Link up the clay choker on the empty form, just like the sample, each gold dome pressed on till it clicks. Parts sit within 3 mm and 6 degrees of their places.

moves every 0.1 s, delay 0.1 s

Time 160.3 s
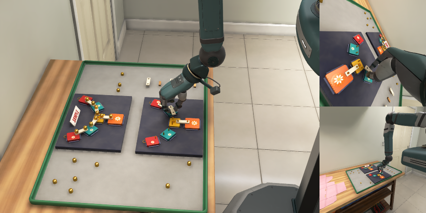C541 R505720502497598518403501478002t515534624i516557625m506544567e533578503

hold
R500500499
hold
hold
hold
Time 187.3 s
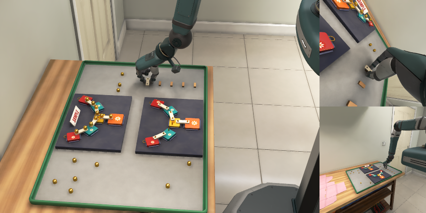C541 R484727551501598522400499509002t515535625i516559626m506544574e536590531

R500500502490513501500m500500498
R500499503486520503500
R500499504485523505500
R501500503485523506500
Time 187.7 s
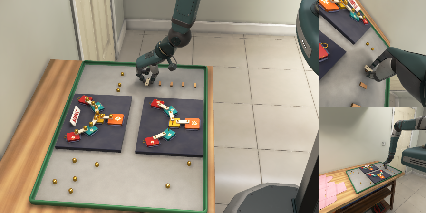C541 R485727551502599510403500525002t515535624i516559625m506544572e536590533

R502500503485523507500
R502500503486523508500
R502501503486522509500
R503501502487521510500
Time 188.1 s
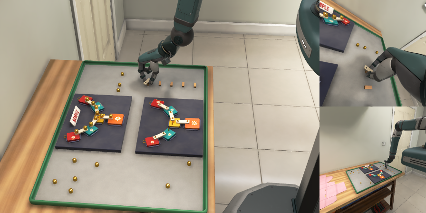C541 R485727551492599489416499555002t515535624i516559625m506544572e537590535

R503500502488520511500
R502500502491515509500
R501500501
R500500500499502502500
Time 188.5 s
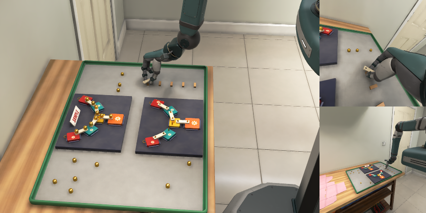C541 R485727552474594478434500575002t514534624i516559625m506544572e537592536

hold
R500501500500500500500
Rt501501500i500499500
Rt500499500i500499500
